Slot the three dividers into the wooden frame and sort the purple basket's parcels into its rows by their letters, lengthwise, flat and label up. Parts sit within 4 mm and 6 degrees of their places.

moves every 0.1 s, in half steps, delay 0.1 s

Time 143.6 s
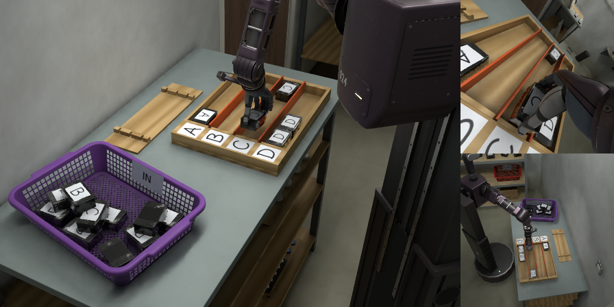C538 R518710567493599486544515588080t513490604i517583606m503582605r489582602l476580590e531600561

R500500498500500500500
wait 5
R500498496
hold
hold
hold
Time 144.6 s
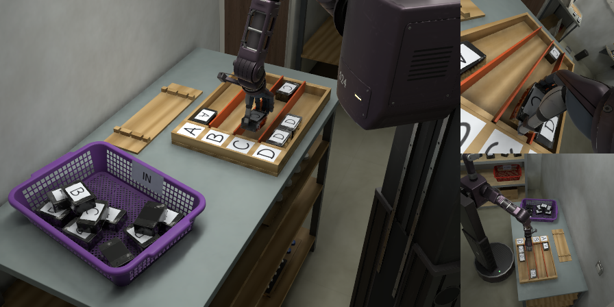C538 R519711567493599487545515588080t513490604i517583606m503582605r489582602l476580590e531601561

R500508496500498502500e502510498
R500516496498498504500e506516499
R502522496498498504500e518524502
R502524498e516530500
R502528500500500502500
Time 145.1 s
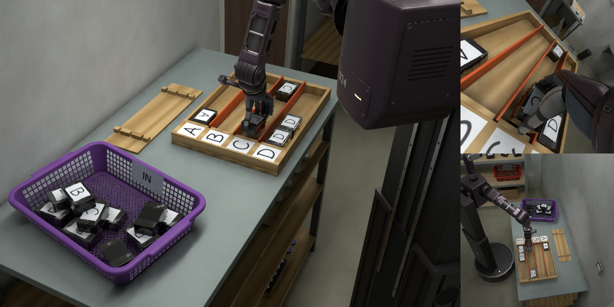C538 R519714566492599485544517588080t513490604i517583606m503582605r489582602l476580590e532603561

R500530500
R498528498
R500518496
hold
hold
